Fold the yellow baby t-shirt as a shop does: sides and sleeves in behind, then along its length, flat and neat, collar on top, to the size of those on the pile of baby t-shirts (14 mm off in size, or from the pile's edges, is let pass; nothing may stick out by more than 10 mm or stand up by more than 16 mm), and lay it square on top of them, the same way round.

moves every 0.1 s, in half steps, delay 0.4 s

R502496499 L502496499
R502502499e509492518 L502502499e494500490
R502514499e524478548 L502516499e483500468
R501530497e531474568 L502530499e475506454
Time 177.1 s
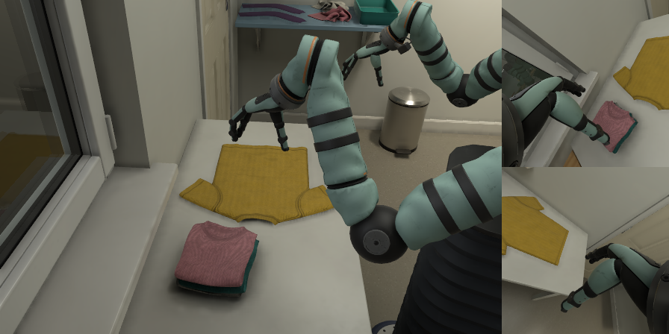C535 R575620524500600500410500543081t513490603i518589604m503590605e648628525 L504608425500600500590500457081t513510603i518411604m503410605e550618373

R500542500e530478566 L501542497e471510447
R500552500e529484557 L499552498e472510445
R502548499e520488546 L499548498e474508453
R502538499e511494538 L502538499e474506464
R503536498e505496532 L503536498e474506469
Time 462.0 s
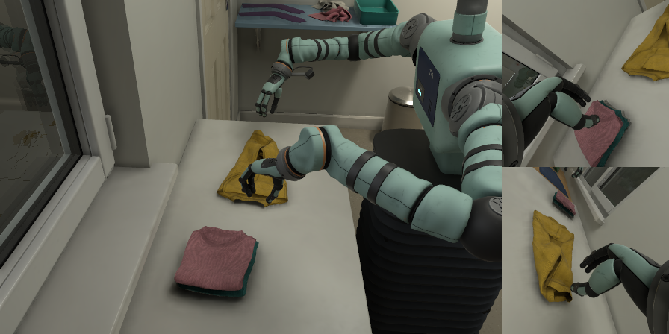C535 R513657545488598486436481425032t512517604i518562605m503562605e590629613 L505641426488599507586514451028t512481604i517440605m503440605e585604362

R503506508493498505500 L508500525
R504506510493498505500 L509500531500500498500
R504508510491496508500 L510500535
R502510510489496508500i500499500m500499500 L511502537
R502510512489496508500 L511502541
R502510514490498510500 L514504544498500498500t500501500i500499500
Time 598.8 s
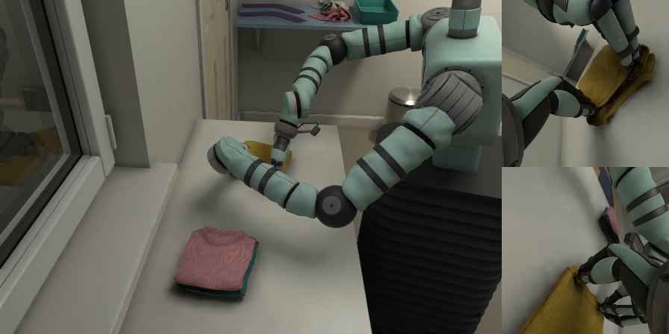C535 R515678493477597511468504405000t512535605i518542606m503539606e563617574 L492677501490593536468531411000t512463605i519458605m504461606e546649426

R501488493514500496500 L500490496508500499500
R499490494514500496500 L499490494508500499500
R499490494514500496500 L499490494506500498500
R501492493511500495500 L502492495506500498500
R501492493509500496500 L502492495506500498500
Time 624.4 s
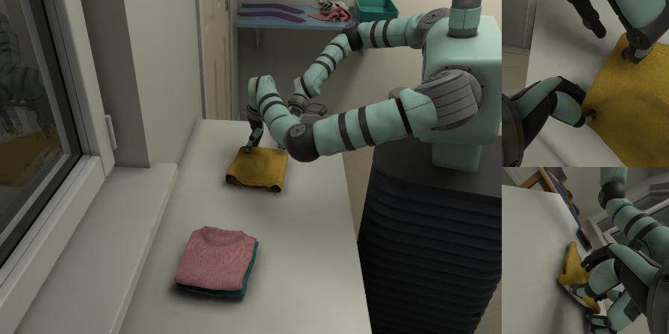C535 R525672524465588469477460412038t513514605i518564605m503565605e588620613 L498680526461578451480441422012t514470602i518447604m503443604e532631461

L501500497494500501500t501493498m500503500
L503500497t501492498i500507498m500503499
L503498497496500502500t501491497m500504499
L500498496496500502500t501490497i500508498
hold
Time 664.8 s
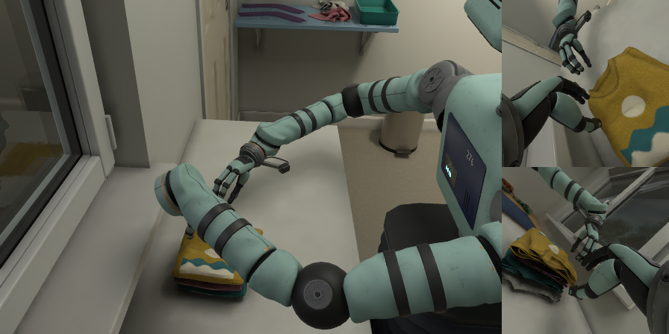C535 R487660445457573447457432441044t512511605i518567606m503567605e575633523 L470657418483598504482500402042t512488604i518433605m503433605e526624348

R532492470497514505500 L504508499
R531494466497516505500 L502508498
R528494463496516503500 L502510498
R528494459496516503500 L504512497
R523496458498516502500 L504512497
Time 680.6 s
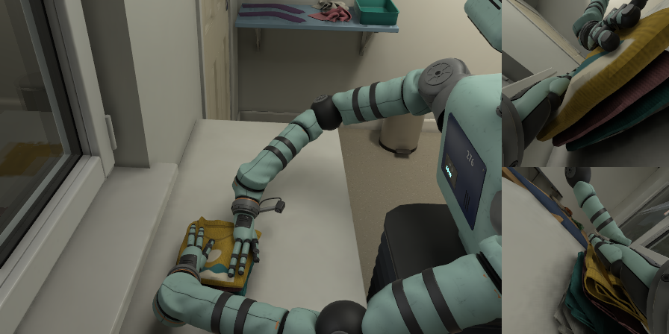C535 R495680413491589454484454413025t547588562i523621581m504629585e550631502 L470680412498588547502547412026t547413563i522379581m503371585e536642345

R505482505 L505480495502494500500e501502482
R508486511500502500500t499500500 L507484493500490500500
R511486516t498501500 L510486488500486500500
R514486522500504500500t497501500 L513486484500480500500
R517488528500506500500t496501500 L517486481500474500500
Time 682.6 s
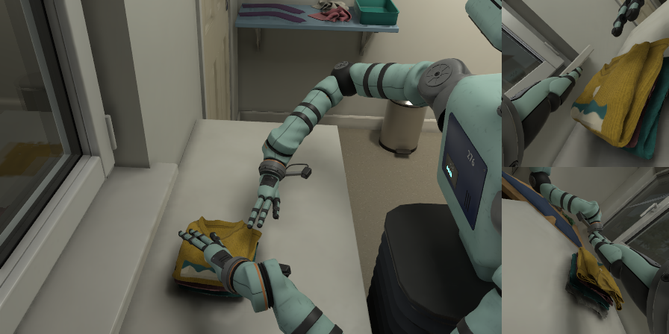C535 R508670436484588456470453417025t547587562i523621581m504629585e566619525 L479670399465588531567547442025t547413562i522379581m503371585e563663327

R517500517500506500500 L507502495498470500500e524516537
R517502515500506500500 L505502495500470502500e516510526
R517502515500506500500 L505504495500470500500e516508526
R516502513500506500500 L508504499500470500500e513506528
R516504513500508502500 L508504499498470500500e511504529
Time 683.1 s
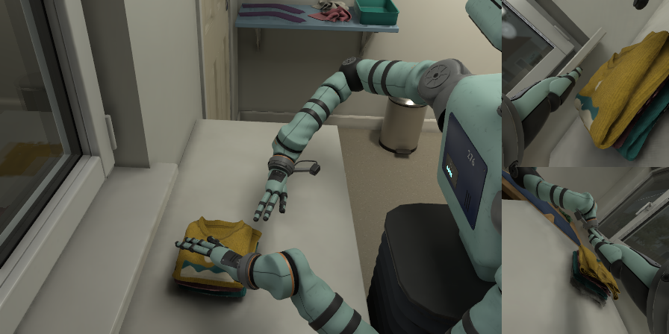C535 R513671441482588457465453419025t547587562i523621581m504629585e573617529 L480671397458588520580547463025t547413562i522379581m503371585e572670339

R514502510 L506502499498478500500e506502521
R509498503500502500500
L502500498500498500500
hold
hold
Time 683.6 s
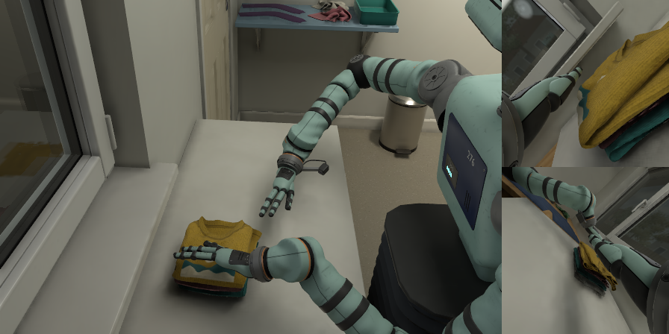C535 R516672445479588458461453421025t547587562i523621581m504629585e578617532 L482672397454588509587547483025t547413562i522379581m503371585e576671345

hold
R483498485500494500500
R467498471500488500500
R462498466502486500500 L500498498
R462498468502486500500
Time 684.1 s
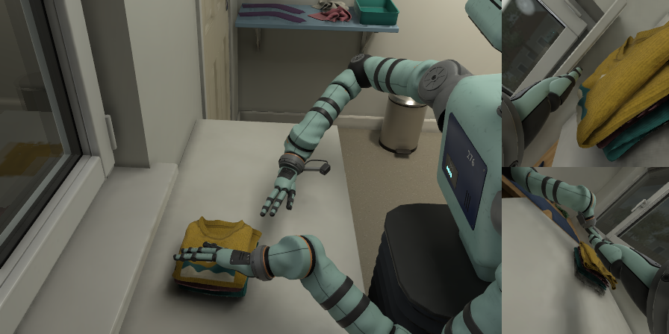C535 R516672445479588458461453421025t547587562i523621581m504629585e578617532 L481673397454588509587547484025t547413562i522379581m503371585e576671346

R465496471500486500500
R467496475500486500500e462516468
R467498475500486500500e460514466
R465502475500486502500e461518462
R466508477500486502500
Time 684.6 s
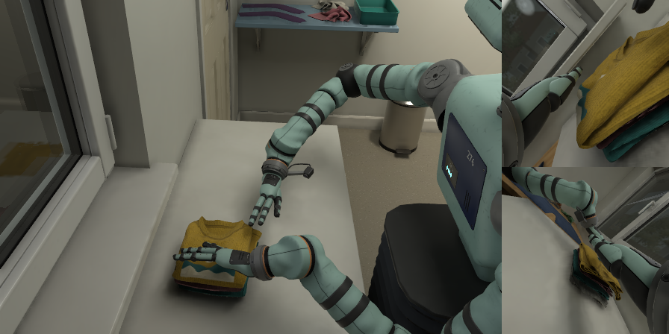C535 R506673437485588456471453416025t547587562i523621581m504629585e568622524 L481673397454589509587547484025t547413562i522379581m503371585e576671346

R470510481500486500500
R480512487500490500500e482528466
R488514492500494502500e492528475
R495514497500496502500e497524480
R498516498e499522484
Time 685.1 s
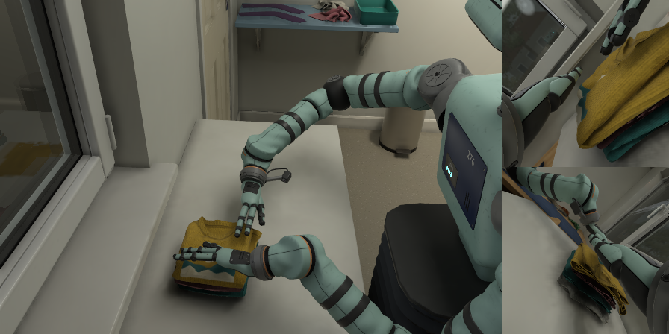C535 R497675431492588454483453413025t547587562i523621581m504629585e558627514 L481673397454588509587547484025t547413562i522379581m503371585e576671346

R500520498502498500500e501524484
R502518498e504522485
R504512499500502500500
R506502499
R510500496500504500500
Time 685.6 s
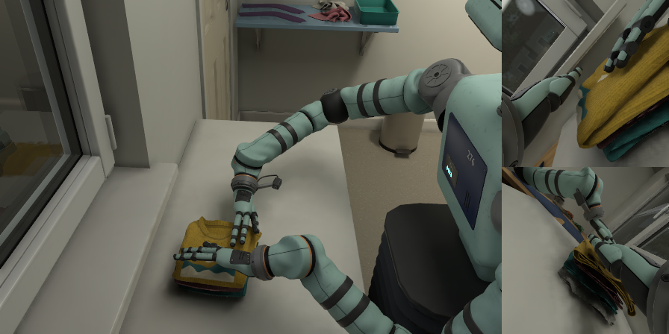C535 R495680430493588454487453413025t547587562i523621581m504629585e557634509 L481673397454588509587547484025t547413562i522379581m503371585e576671346

R510498496
R508496499500502500500
R508496499500504500500
R510496496
R510496496500504502500
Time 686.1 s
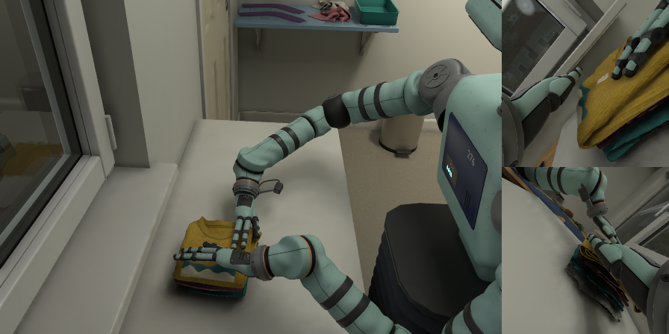C535 R496682430492588454485453413025t547587562i523621581m504629585e559636509 L481673397454588509587547484025t547413562i522379581m503371585e576671346

R508498497
R508498497500502500500
hold
R504494499
R502488500
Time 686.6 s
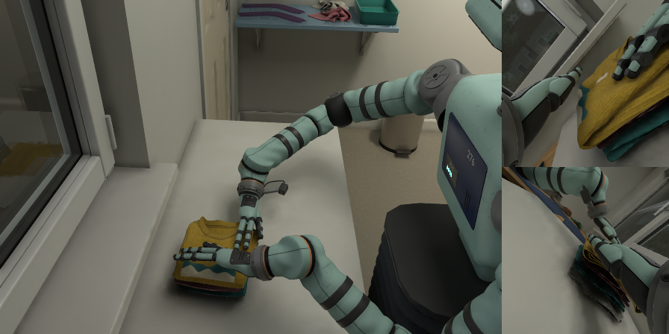C535 R498682430490588454482453413025t547587562i523621581m504629585e561636511 L481673397454588509587547484025t547413562i522379581m503371585e576671346

R502482498
R502476498
R502472500
R502468498
R502470498
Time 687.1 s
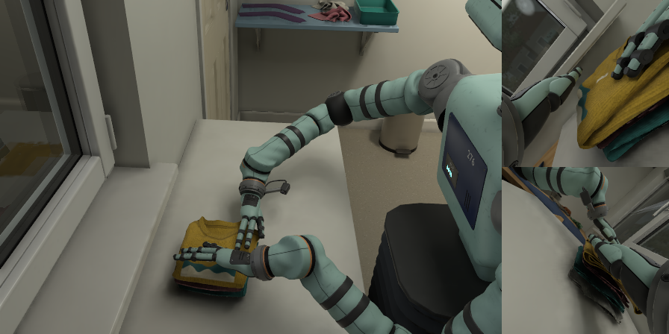C535 R499680429490588454482453414025t547587562i523621581m504629585e561635512 L481673397454588509587547484025t547413562i522379581m503371585e576671346

R502480500
hold
hold
hold
R504488499498508500500
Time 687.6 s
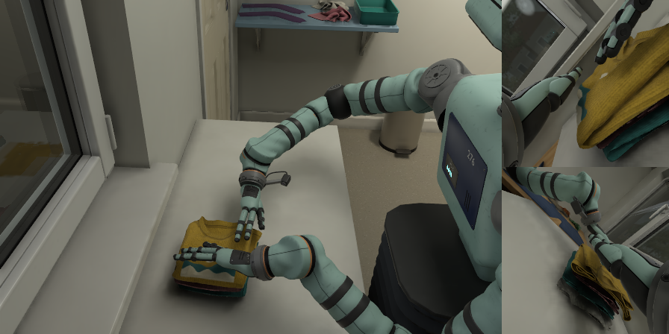C535 R498674430490588454482453414025t547587562i523621581m504629585e560631514 L481673397454588509587547484025t547413562i522379581m503371585e576671346

R506476501494516501500 Le490498487
R509472503492520503500 L502498500e485496482
R511476502490522504500 L502500500e487496484
R510476500490522504500 L502500500e489496486
R510478500490522504500 L502502500e489496486
R510480498492522503500 L500502498e489496486
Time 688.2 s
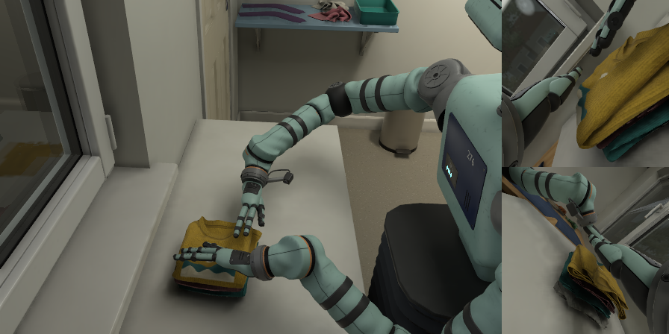C535 R499670430485587452474450417025t547587562i523621581m504629585e563629517 L481673397454588509587547484025t547413562i522379581m503371585e575671344

R510480496493522505500 L502502498e489494486
R511480494489524508500 L502502500e489494486
R515480493489526508500e481442507 L502502498e489494486
R515480493489526508500e480452501 L502506498e489496486
R513482496489528508500 L502508498e492496487
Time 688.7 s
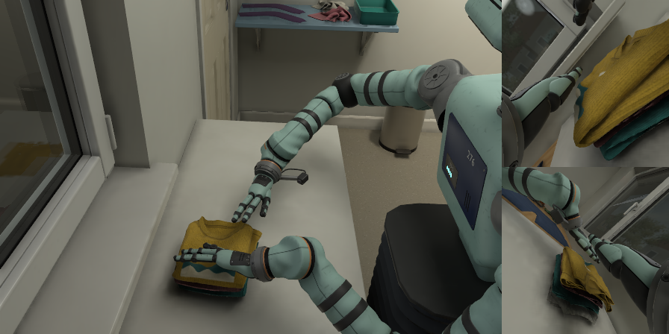C535 R501666430473582450460443428025t547587562i523621581m504629585e566623523 L481674397454588509587547484025t547413562i522379581m503371585e572670340

R513484494489528510500 L502510498e494498491
R513484494491528510500 L502512500e499498496
R513486494491528510500 L502514500e502500498
R511488492491528510500 L502514500
R511490492493528509500 L502514498
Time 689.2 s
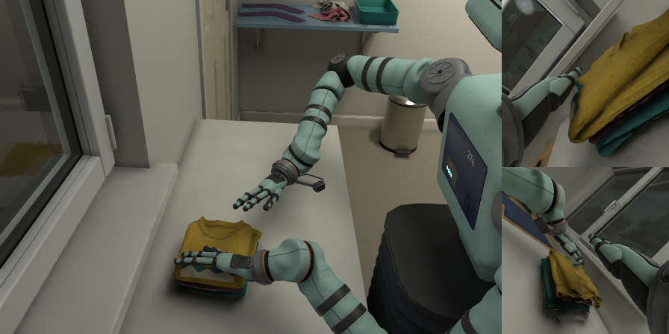C535 R503661429454574451449433446025t547587562i523621581m504629585e563613524 L481676397454588509587547484025t547413562i522379581m503371585e570669336

R509490492495526509500 L502512498
R509490492495526509500 L502510500
R509490492496526511500 L502508500
R507492495497526509500 L502506498
R507494495497524509500 L502506498
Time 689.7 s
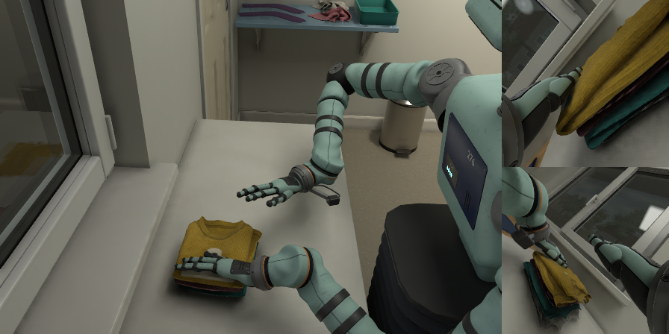C535 R506658428437567461443426465025t547587562i523621581m504629585e562622521 L481681397454588509587547484025t547413562i522379581m503371585e571669336

R507494493497524509500 L502506500
R507494493497522509500 L502506500
R505496495499514504500
R502498498
hold
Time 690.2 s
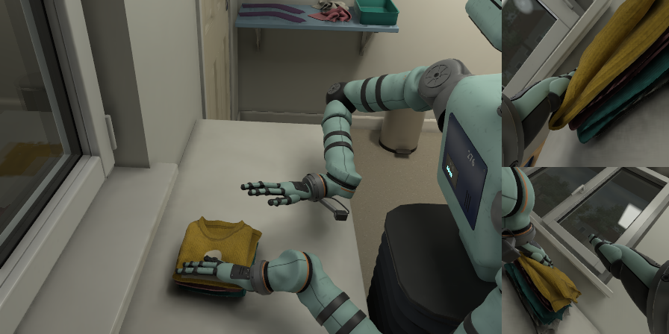C535 R507657427423559477443420483025t547587562i523621581m504629585e563635514 L481684397454588509587547484025t547413562i522379581m503371585e572669336

Li500501501
Ri500499501 Lt499500500
Rt509494504i499496505m500498502
Rt519473518i498487513m500489510 Li500501500
Rt512447532i496480517m500475516
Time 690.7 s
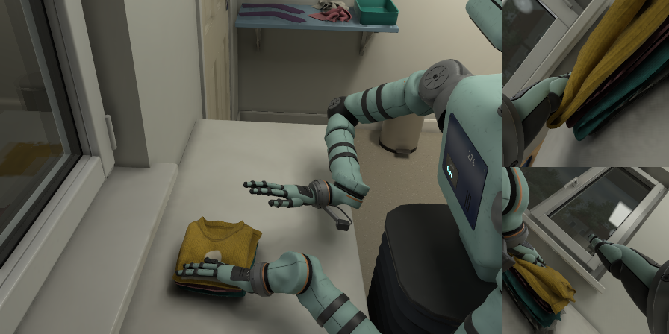C535 R507657427421558481444418487025t547587562i523621581m504629585e564639512 L481684397454588509587547484025t547413562i522379581m503371585e572669336

Rt483427538i496474518m500471516
Rt452426526m500473510 Lt501500501
Rt454450511i499487506m500483504 Li500500501
Rt470473499
Rt489489497 Li500500501
Rt495495498
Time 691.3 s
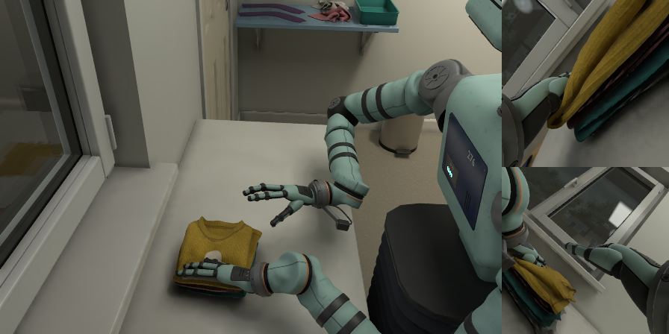C535 R507657427421558481444418486067t544517604i518594602m504598604e564639512 L481685397454588509587547484025t546413562i522380581m503371585e572669336

hold
Rt498499500
Ri500504499
Lt500500499
hold
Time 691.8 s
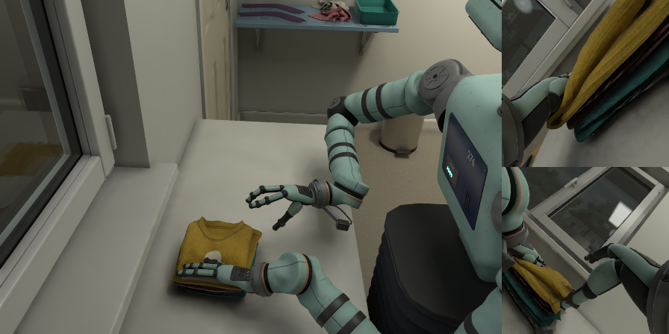C535 R507656427421558481444418486081t513490603i518585605m504590605e564639512 L481684397454588509587547484026t547413563i522379581m503371585e572669336

Rt500503501i500499500m500497500
R497498496t500504501i500496501 Lt501500500i500501500
R493500495t500502501i500498501m500497501
R493502497t500503501i500499500m500497501
R495502497t500506501i500498500m500496500
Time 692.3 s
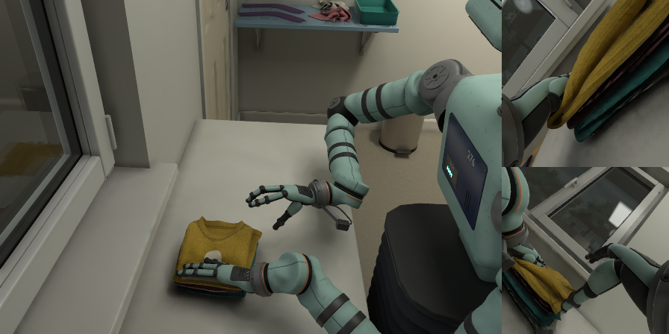C535 R507656427421558481444418486081t513490603i518588605m504589605e564639512 L481684397454588509587547484025t546413562i522379581m503371585e572669336

R495502497t500505500i500499499m500496499
R493502497t500504500i500502499m500496500
R494504499t500502499i500504498m500496500 Lt499500500
R496504499t500504500i500501498m500495500
R496504499t500501500i500502499m500499500
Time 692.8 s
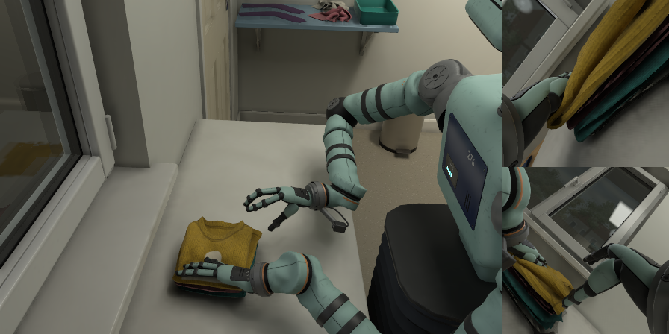C535 R505658426421558481444418486071t513497605i517579607m504583605e563639511 L481684397454588509587547484025t547413562i522380581m503371585e572669336

R496506499t500506500i500502499m500498500
R496508501t500503500i500503499m500497500 Lt500500501
R496508501t500505500i500496499m500495500
R496508499t500504500i500491499m500495500 Lt500500501
R496510499t500504500i500490500m500495500
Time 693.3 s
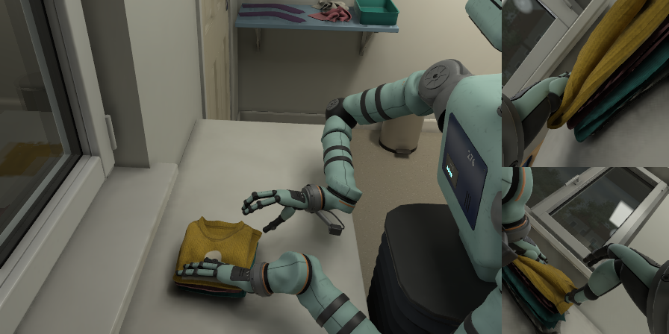C535 R503660426421558481444418486066t513501605i517580606m504579605e562639510 L481684397454588509587547484025t546413562i522380581m503371585e572669336

R496514501t500504500i500501500m500498500 Lt501501500
R498518502t500509500i500499501m500496500e497502496
R500516500t500499500i501500500m499500500e497502496 Lt501500500
R498512500t500502500i500495500m500499500e499502496
R498506500i500501499m500497500e500500498
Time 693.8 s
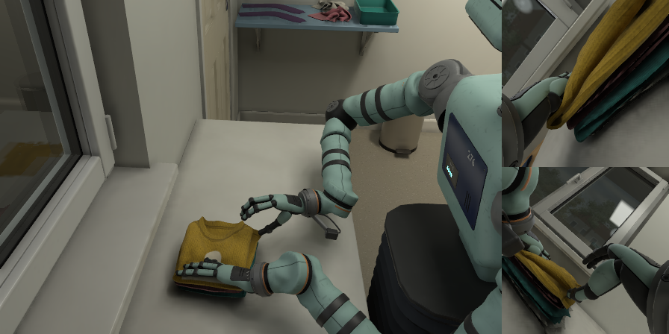C535 R501663426421558481444418486053t513507605i517573606m504572605e562640509 L481684397454588509587547484025t546413563i522380581m503371585e572669336

R496502501t500503500i500497500m500495500 Lt499499500
R494500501i500496500
R494500501t500503500m500496500
R494500501i500495500
R494500501t499503500i500495500m500497500
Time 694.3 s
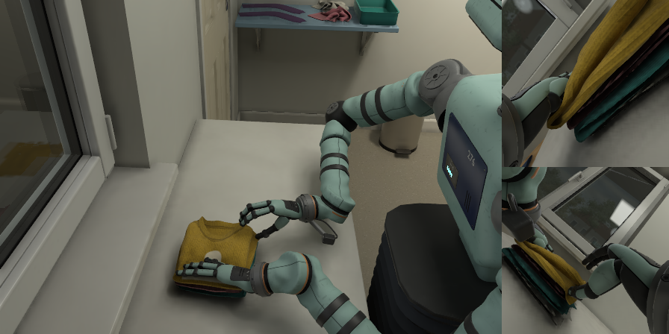C535 R500667426421558481444418486046t513511605i518571605m504568605e562640508 L481684397454588509587547484025t547413563i522380581m503371585e572669336

R496500501t500501500i500499500m500499500
R496498501t500506499i500497499m500497499
R494498501t500499500i500499500m499500500
R494498501t500503500i500496500m500499500
R494500501i500498500m500498500
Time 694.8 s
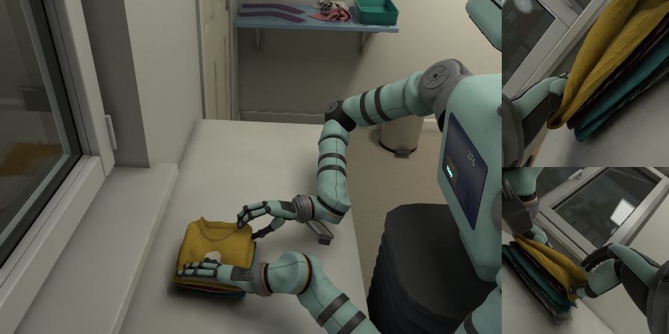C535 R498668427421558481444418486038t513514605i518565606m504564605e562640508 L481684397454588509587547484025t547413563i522380581m503371585e572669336

R496500501t500504500i500495500m500495500
R498496498t500504500i500495500
R500494500t499504500i500495500m500496500 Lt500500499
R502492500t499504500i500495500m500496500
R504492499t500504500i500495500m500496500
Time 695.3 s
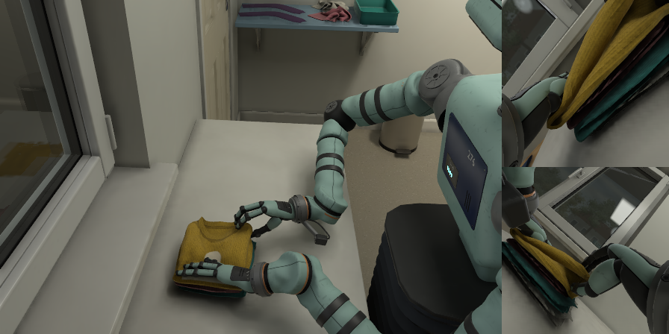C535 R497668427421558481444418486031t513518604i518561605m503561605e561639508 L481684397454588509587547484025t547413563i522380581m503371585e572669336

R506492499t500504500i500495500m500496500 Lt498499500
R506494501t500504500i500495500m500496500 Lt499500500
R504494501t500504500i500495500m500496500 Lt499500500
R504494499t500505500i500495500m500496500 Lt501501500
R504494499t500505500i500494500m500495500 Lt499501500
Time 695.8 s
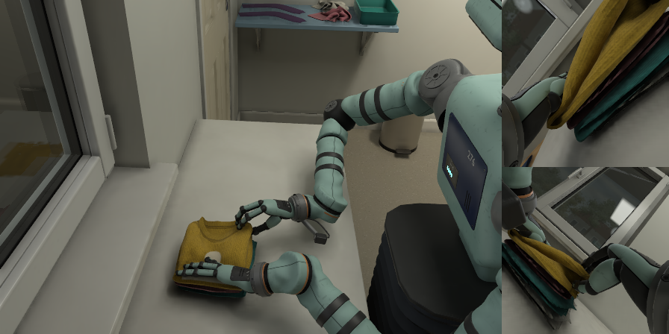C535 R497667427421558481444418486018t513523605i517553605m503555605e561639508 L481684397454588509587547484025t547413562i522380581m503371585e572669336

Rt500505500i500494500m500495500 Lt498500500
R502496500t500505500i500494500m500495500 Lt498500501
Rt500505500i500493499m500495500 Lt500500501
Rt500506500i500493498m500495500
R502496500t500508499i500493498m500494500 Lt500499500
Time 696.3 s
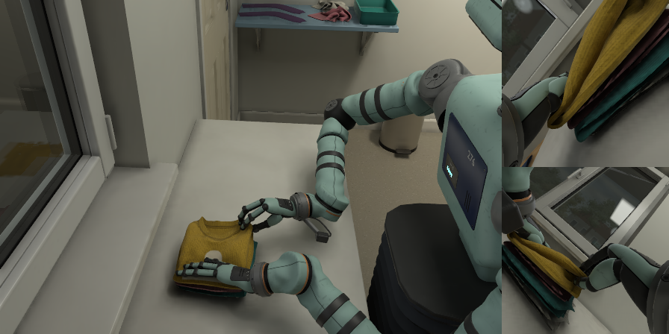C535 R497666428421558481444418487005t513529605i518546606m503548605e561639509 L481684397454588509587547484025t545413562i522380581m503371585e572669336

Rt500504499i500497499m500494500
Rt500509498i499495499m500498499 Lt501500500
Rt500514496i499492497m501497497 Lt502500500
Rt501518495i498490496m501496497
Rt501519494i498488495
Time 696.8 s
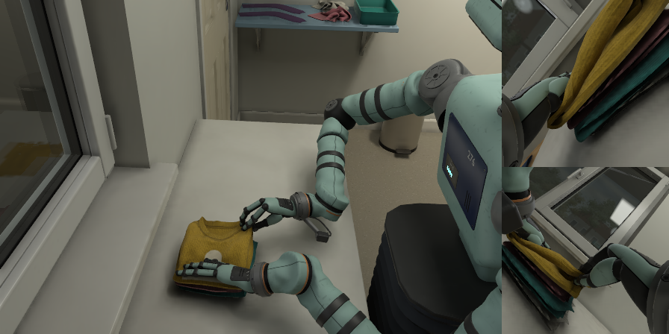C535 R497666428421558481444418487001t513529606i519543606m503543607e561639509 L481684397454588509587547484025t545412562i522380581m503371585e572669336

hold
Lt498499500
Lt497499500
hold
R504496497 L502496500t499500500
R506496499 Lt502501500
R508498499 L502494500t503501500
R508498499 L502492500
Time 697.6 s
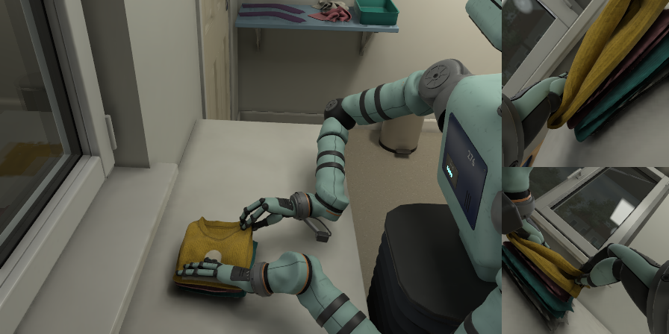C535 R497666428421558481444418486001t512531606i517544606m503544606e561639509 L481684397454588509587547484024t545412562i522380581m503371585e572669336

R508496499 L502488500t502501500
R508496499 L502482498t500500501
R508498499 L502478498t499500500
R508498497 L500476500
R508498497 L500474500t501500500
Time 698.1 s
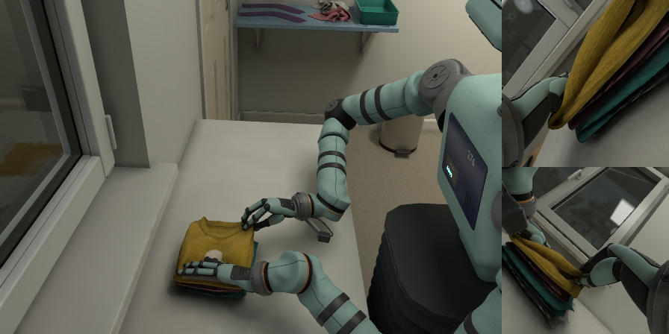C535 R499666427421558481444418486001t512531606i517544606m503544606e562639509 L482684397454588509587547484025t548413562i522380581m503371585e572669336

R506496499 L502474500
R506496499 L502472500t499499500
R506498499 L502470500e488496500
L502474500
Lt498499500
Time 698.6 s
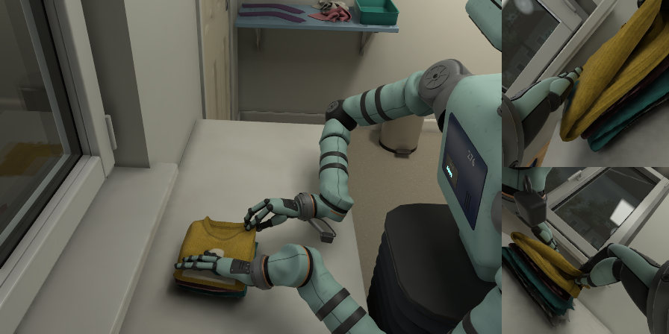C535 R500666427421558481444418487001t512531606i517544606m503544606e562640509 L481678397454589509587546484025t548413562i522380581m503371585e571669337

Lt497499500
hold
Lt499500500
Lt502501500
hold
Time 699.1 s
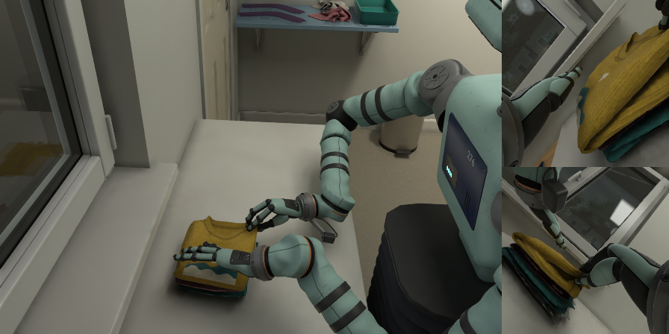C535 R501666427421558481444418486001t512531606i517544606m503544606e563640509 L481673397454588509587547484024t545412562i522380581m503371585e569668337

L500496500
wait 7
R502502500t501515495i500489496m500496497
R500506498t501511497i500493498m500497498
R498506498t500500498i500503499m500505499
R498504498t500504498i499500499m500500499
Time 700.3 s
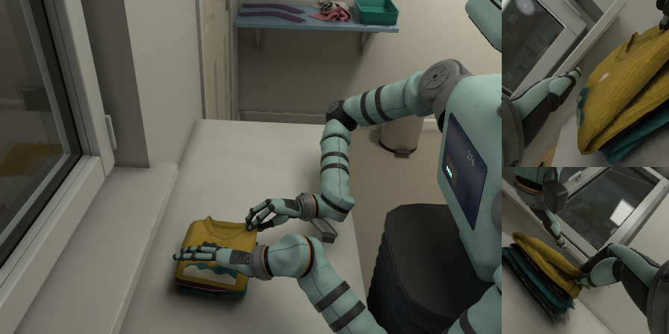C535 R501666427421558481444418486001t512531606i517544606m503544606e563640509 L481673397454588509587547484025t547413562i522380581m503371585e569668337

R498502498t500498498i500506499m500506499
R498500498t500500499i500503499m500502500
R496498499t500494499i500509499m501508500
R492496499t500497500i500504500m500503500
R492494499t500492500i500507500m500507500
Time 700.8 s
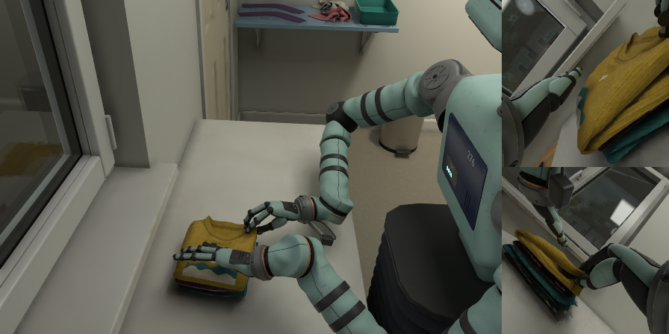C535 R500668427421558481444418486003t513531605i518547606m503546605e563641508 L481673397454588509587547484025t547413562i522380581m503371585e569668337

R494492499t500496500i500502500m500503500
R494490499t500492500i500507500m500508500
R494490499t500497500i500502500m500503500
R496486501t500493500i500507500m500507500
R500482500t500497500i500502500m500502500
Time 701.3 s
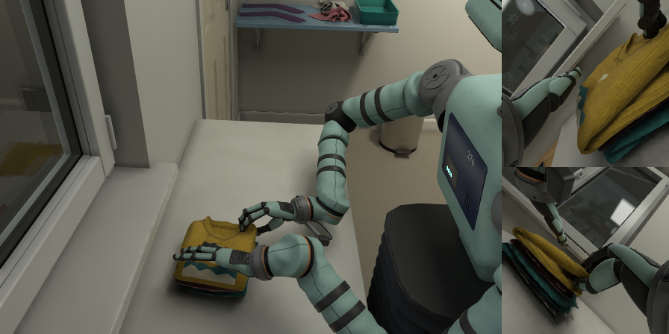C535 R497668427421558481444418486019t512524604i518555605m503555605e562640508 L481673397454588509587547484025t547413562i522380581m503371585e569668337

R502480500t500492500i500507500m500507500
R502480502t500492500i500507500m500507500
R507484503
R513488506
R517492507500494500500
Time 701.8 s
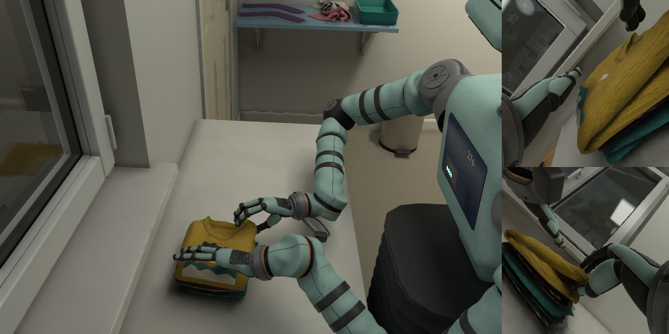C535 R496665427421558481444418486032t512517604i518562605m503562605e560638509 L481673397454588509587547484025t547413562i522380581m503371585e569668337

R522492509502488498500e504472526
R526492512503480493500e504458534
R533490513503474491500e509450541
R535488513503470491500e513444542
R535484515503468493500
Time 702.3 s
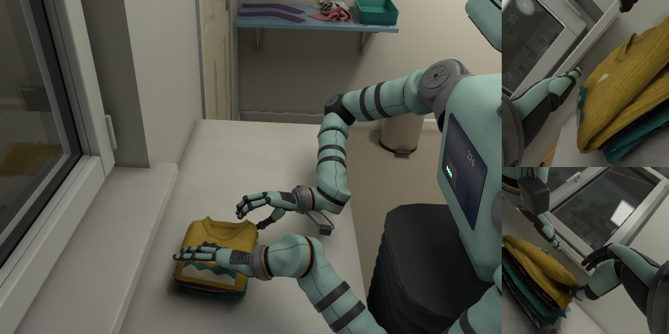C535 R500662429422559478444419484045t512510604i518568605m503568605e562635513 L481673397454588509587547484025t547413562i522380581m503371585e569668337

R535482515505468493500
R532482511505470493500
R519488507503482493500
hold
R502498498500498500500
